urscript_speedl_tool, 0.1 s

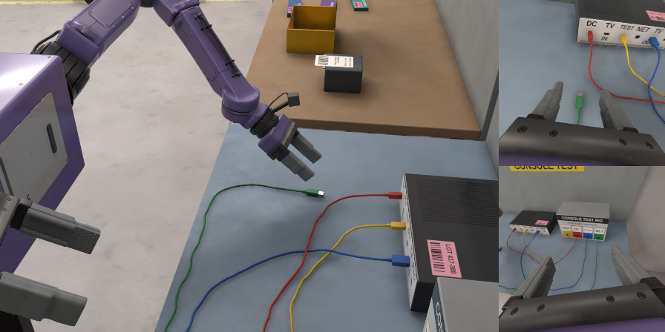R -170 386 378, 87 50 5, 12 -11 -99, 94. L 126 707 1008, 73 64 -24, -32 0 -95, 62. Base. Camera 1647, -1 57 82, 100 1 0

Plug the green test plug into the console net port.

speedl(in_tool([0.000, 0.000, 0.000, 0.00, 0.00, 0.00]), a=5) # right
rq_move(0) # right
speedl(in_tool([-0.085, 0.010, 0.084, 0.03, -0.07, -0.09]), a=5) # left
rq_move(166) # left
set_base([0.000, 0.000, 0.00])
